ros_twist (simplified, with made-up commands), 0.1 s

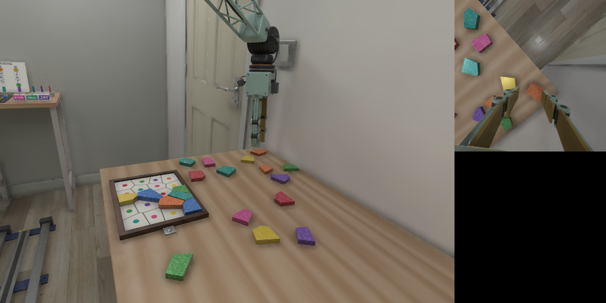R 1015 436 69, 3 -7 -100, 76 64 -2, 64. Camera 470 -277 356, 47 81 -37, 88 -48 7

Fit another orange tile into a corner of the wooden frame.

twist: {linear: {x: 0.025, y: 0.013, z: -0.032}, angular: {x: -0.01, y: -0.04, z: -0.07}}
gripper: {position: 0.064}
